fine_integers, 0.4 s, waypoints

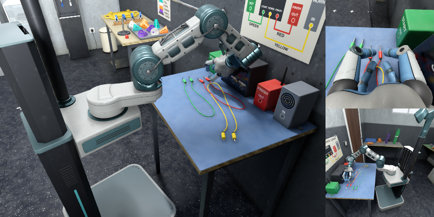R 654 0 71, 16 75 -64, 60 -59 -54, 34, tips 0 -26 158, 27 0 157, 0 27 157, -27 0 157. Base. Camera -185 -718 614, 47 66 -58, 80 -60 -4
65418,39,7105,-22288,-6603,-5150,3356,0,-2597,15773,2664,0,15738,0,2658,15739,-2661,0,15739,0,0,0

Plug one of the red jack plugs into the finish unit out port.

66637,3783,4445,-22234,-6710,-5131,3333,0,-2594,15776,2632,0,15726,0,2628,15728,-2629,0,15727,3,0,-1
